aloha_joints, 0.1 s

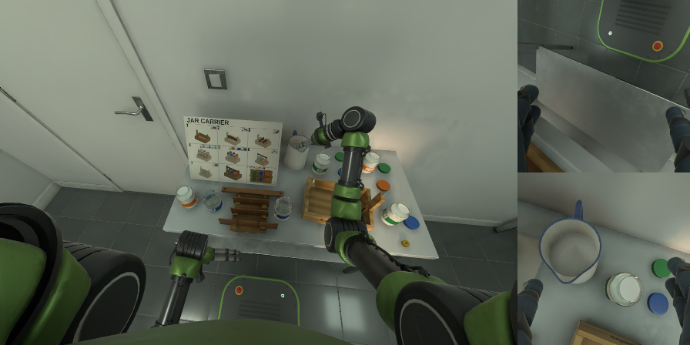R joints 2 28 103 41 -110 75, 678 -174 214, 56 1 -83, 32 -92 20, 126, tips 0 -74 146, 12 73 147, -12 73 147. L joints -4 -39 135 -11 -99 -78, 227 167 -11, 8 -47 -88, -15 86 -48, 126, tips 0 75 145, 12 -74 147, -12 -74 147. Torso joints 634. Base. Head 6 55. Camera 103 7 789, 56 6 -82, 10 -99 0
[-0.068, -0.677, 2.355, -0.194, -1.725, -1.353, 1.00, 0.000, 0.075, 0.145, 0.012, -0.074, 0.147, -0.012, -0.074, 0.147, 0.043, 0.482, 1.789, 0.710, -1.917, 1.305, 1.00, 0.000, -0.074, 0.146, 0.012, 0.073, 0.147, -0.012, 0.073, 0.147, 0.634, 0.000, 0.000, 0.000, 0.101, 0.967]

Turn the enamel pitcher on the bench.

[-0.068, -0.678, 2.355, -0.193, -1.724, -1.353, 1.00, 0.000, 0.075, 0.145, 0.012, -0.074, 0.147, -0.012, -0.074, 0.147, -0.016, 0.690, 1.417, 0.720, -1.932, 1.543, 1.00, 0.000, -0.074, 0.146, 0.012, 0.073, 0.147, -0.012, 0.073, 0.147, 0.634, 0.000, 0.000, 0.001, 0.101, 0.967]
